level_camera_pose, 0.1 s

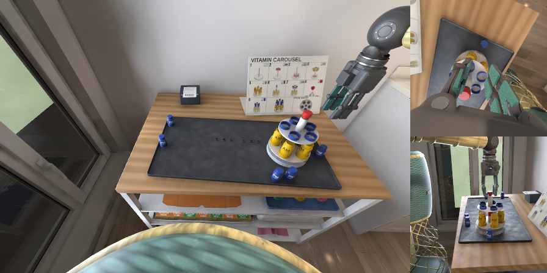R 439 326 447, -1 100 0, 3 0 -100, 38. Camera 1371, 0 71 70, 100 0 0
R610581362499600500503500400038

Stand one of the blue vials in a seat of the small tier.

R617589361500600500516500401038
